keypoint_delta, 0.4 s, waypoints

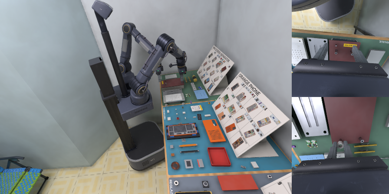R 201 675 1148, 0 100 0, 4 0 100, 19. L 5 644 1170, 0 100 0, 4 0 100, 72. Base. Camera 766, -11 57 81, 98 19 0

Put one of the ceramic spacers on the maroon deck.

R500506500501499519499499482 L501500500499501498497499499 B500501500
